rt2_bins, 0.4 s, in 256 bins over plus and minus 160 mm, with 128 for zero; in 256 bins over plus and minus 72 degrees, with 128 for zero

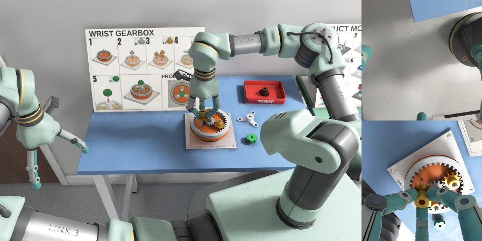R 484 -6 118, 1 0 -100, 22 -98 1, 16, tips 0 -16 146, 14 8 147, -14 9 147. L 398 445 177, 0 0 -100, 0 -100 0, 142, tips 0 82 147, 71 -41 147, -71 -41 147. Camera -145 262 803, 65 -20 -73, -31 -95 -1

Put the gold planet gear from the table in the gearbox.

0 128 127 128 129 128 129 252 128 128 128 128 128 128 128 128 128 128 128 128 128 128 128 0 128 128 128 128 128 128 128 128 128
